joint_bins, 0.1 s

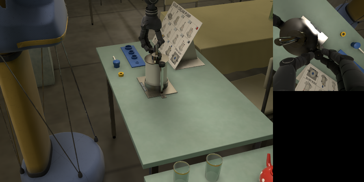R joints 103 29 -116 123 -67 -1 48, 595 -82 185, 0 0 -100, -69 72 0, 19, tips 0 -24 176, 15 18 178, -15 16 178. Torso joints 786. Base. Camera 336 -1520 876, 10 83 -55, 99 -14 -3

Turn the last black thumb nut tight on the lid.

127 129 129 128 127 127 140 6 128 128 128 128 128 128 128 128 128 128 128 128 128
